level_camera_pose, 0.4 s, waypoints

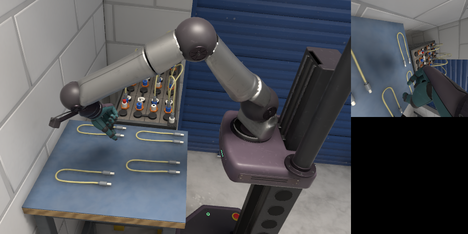R -151 658 736, 56 83 -6, -23 23 95, 11, tips 15 28 124, 15 65 125, 6 43 74, -10 40 66, -22 39 59. Base. Camera 792, 5 61 79, 100 -9 0
R462664434556583494477523595011t500500500i500500500m500500500r500500500l500500500 B500500500

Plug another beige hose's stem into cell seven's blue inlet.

R457689418558581497505500600011t500499500m500500499l500500499
